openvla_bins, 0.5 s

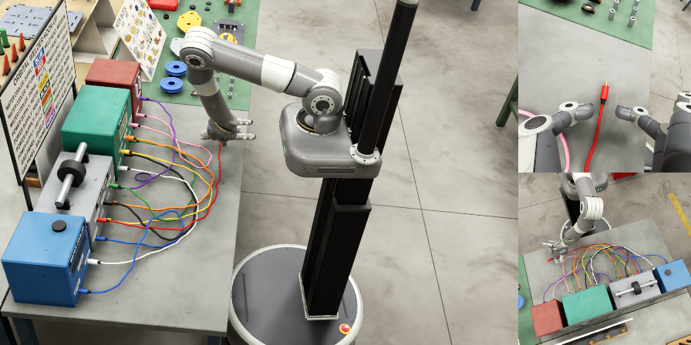R -152 -151 2299, -10 10 99, 98 -16 11, 32, tips 0 -29 158, 30 122 160, 0 27 160, -30 125 156. Base. Camera 1490, 9 -73 -67

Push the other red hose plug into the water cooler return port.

126 128 153 128 129 127 28 128 131 127 128 128 128 128 122 128 128 128 128 128 128 128
